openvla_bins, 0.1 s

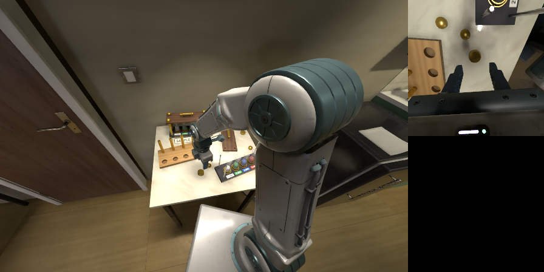R -7 129 667, 0 67 74, 45 66 -60, 48. Base. Head 13 48. Camera 693, 0 -67 -74

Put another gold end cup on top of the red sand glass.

126 137 137 128 128 128 111 128 128 128 128 128
